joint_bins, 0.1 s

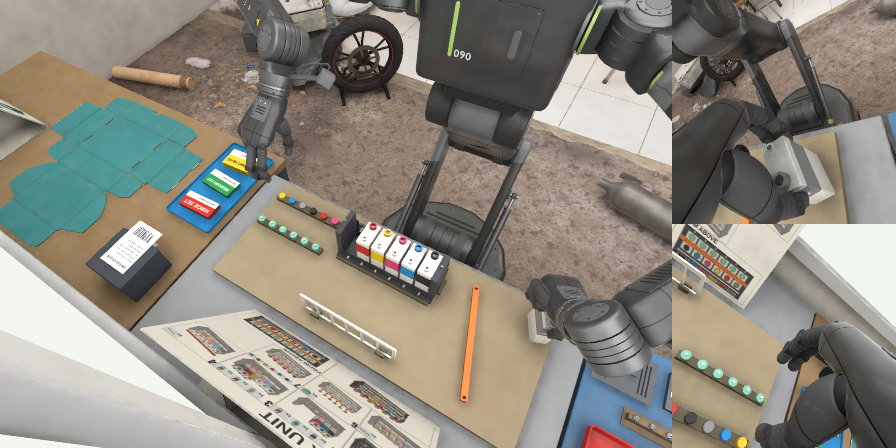R joints 111 71 -110 129 61 -67 66, 422 -273 203, 0 0 -100, 100 -1 0, 64, tips 15 7 124, 24 86 126, 7 86 126, -10 41 65, -21 39 60. L joints 80 49 -91 79 113 -102 -128, 403 300 84, 0 0 -100, 93 36 0, 48, tips 15 -15 124, 24 -78 125, 6 -78 125, -10 -40 63, -21 -39 57. Torso joints 324. Base. Camera 787 156 772, -44 -35 -83, -53 84 -8

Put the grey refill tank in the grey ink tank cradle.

128 128 128 128 128 128 128 171 128 128 128 128 128 128 128 128 128 128 128 128 128 128 128 131 129 130 130 130 124 131 88 128 133 130 129 126 129 128 126 130 128 128 128 128 128 128 128 128 128 128
